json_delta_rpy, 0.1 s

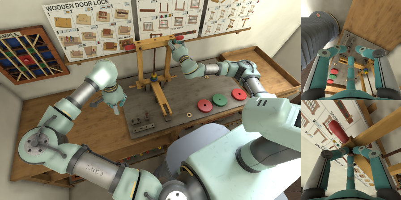R 694 -226 1227, 98 -18 0, 17 90 -41, 14, tips 0 -14 146, 13 7 146, -14 7 146. L 469 229 1165, 0 0 -100, 71 71 0, 28, tips 0 22 146, 19 -11 146, -19 -11 146. Base. Camera 69 275 1780, 49 -28 -83, -48 -88 2

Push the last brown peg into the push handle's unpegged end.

{"right": {"grip": 0.17, "thumb": {"thumb_x": 0.0, "thumb_y": -3.8, "thumb_z": -0.1}, "index": {"index_x": 4.2, "index_y": 2.6, "index_z": -0.3}, "middle": {"middle_x": -1.5, "middle_y": 1.5, "middle_z": -0.1}}}
